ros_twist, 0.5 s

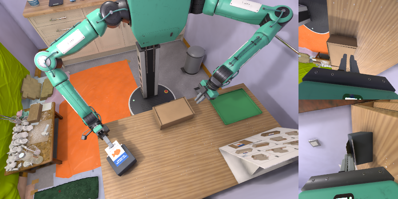R 595 -423 98, 90 41 -12, -11 -5 -99, 0. L 515 130 159, 2 -41 -91, 100 3 1, 11. Base. Camera 874 -264 896, -52 14 -84, 30 95 -3

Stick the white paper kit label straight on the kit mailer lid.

right_twist: {linear: {x: -0.087, y: 0.106, z: 0.079}, angular: {x: 0.00, y: -0.01, z: -0.19}}
right_gripper: {position: 0.000}
left_twist: {linear: {x: -0.001, y: 0.000, z: 0.000}, angular: {x: 0.00, y: 0.00, z: 0.00}}
left_gripper: {position: 0.000}
cmd_vel: {linear: {x: 0.000, y: 0.000}, angular: {z: 0.000}}
